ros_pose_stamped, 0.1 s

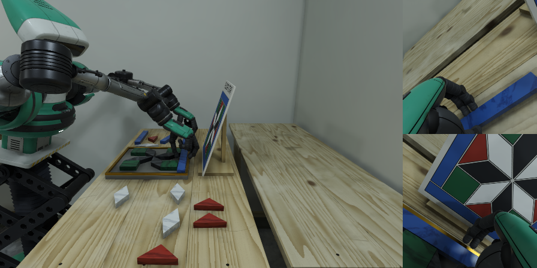R 585 -76 840, 1 3 -100, 100 1 1, 31, tips 15 24 125, 23 70 125, 7 70 125, -10 40 63, -22 40 56. L 575 247 821, -1 0 -100, -100 0 1, 20, tips 15 -30 124, 24 -66 125, 7 -66 125, -10 -40 61, -21 -40 55. Base. Camera 652 -926 1155, -1 96 -27, 100 1 0
right_pose: {position: {x: 0.5851, y: -0.0760, z: 0.8400}, orientation: {x: -0.703, y: -0.711, z: -0.015, w: 0.010}}
right_gripper: {position: 0.0310}
right_thumb: {thumb_x: 0.0146, thumb_y: 0.0237, thumb_z: 0.1246}
right_index: {index_x: 0.0235, index_y: 0.0697, index_z: 0.1253}
right_middle: {middle_x: 0.0067, middle_y: 0.0697, middle_z: 0.1254}
right_ring: {ring_x: -0.0098, ring_y: 0.0400, ring_z: 0.0628}
right_little: {little_x: -0.0220, little_y: 0.0396, little_z: 0.0563}
left_pose: {position: {x: 0.5752, y: 0.2467, z: 0.8207}, orientation: {x: 0.708, y: -0.706, z: -0.002, w: 0.003}}
left_gripper: {position: 0.0205}
left_thumb: {thumb_x: 0.0154, thumb_y: -0.0301, thumb_z: 0.1237}
left_index: {index_x: 0.0239, index_y: -0.0655, index_z: 0.1247}
left_middle: {middle_x: 0.0065, middle_y: -0.0656, middle_z: 0.1248}
left_ring: {ring_x: -0.0097, ring_y: -0.0401, ring_z: 0.0613}
left_little: {little_x: -0.0207, little_y: -0.0398, little_z: 0.0552}
base: {forward: 0.0000, left: 0.0000, turn_left: 0.000}

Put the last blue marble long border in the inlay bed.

right_pose: {position: {x: 0.5843, y: -0.0820, z: 0.8538}, orientation: {x: -0.703, y: -0.711, z: -0.015, w: 0.009}}
right_gripper: {position: 0.0313}
right_thumb: {thumb_x: 0.0148, thumb_y: 0.0242, thumb_z: 0.1246}
right_index: {index_x: 0.0235, index_y: 0.0690, index_z: 0.1253}
right_middle: {middle_x: 0.0067, middle_y: 0.0690, middle_z: 0.1254}
right_ring: {ring_x: -0.0099, ring_y: 0.0393, ring_z: 0.0645}
right_little: {little_x: -0.0210, little_y: 0.0395, little_z: 0.0579}
left_pose: {position: {x: 0.5751, y: 0.2466, z: 0.8262}, orientation: {x: 0.707, y: -0.707, z: 0.000, w: 0.003}}
left_gripper: {position: 0.0055}
left_thumb: {thumb_x: 0.0164, thumb_y: -0.0417, thumb_z: 0.1207}
left_index: {index_x: 0.0232, index_y: -0.0592, index_z: 0.1231}
left_middle: {middle_x: 0.0062, middle_y: -0.0599, middle_z: 0.1229}
left_ring: {ring_x: -0.0097, ring_y: -0.0401, ring_z: 0.0583}
left_little: {little_x: -0.0207, little_y: -0.0397, little_z: 0.0533}
base: {forward: 0.0001, left: 0.0000, turn_left: 0.000}
